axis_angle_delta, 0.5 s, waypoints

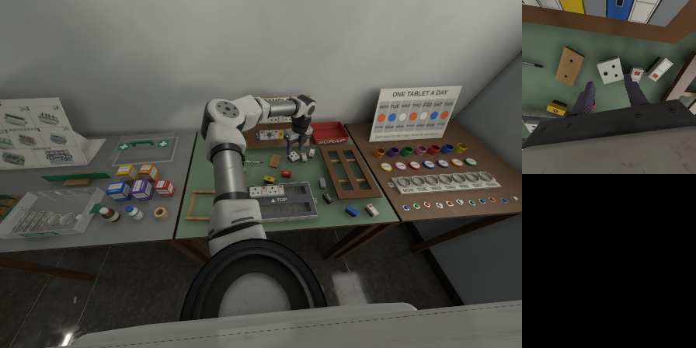R 815 -207 71, -1 1 -100, 35 -94 -1, 52. Base. Head -4 53. Camera 244 -6 650, 61 -5 -79, -8 -100 0

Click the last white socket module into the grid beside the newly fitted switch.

position: 0.7 -0.3 -0.8; rotation: -0.01 -0.15 0.99 3.6
base: 0.0 0.0 0.0
head: -0.1 0.0
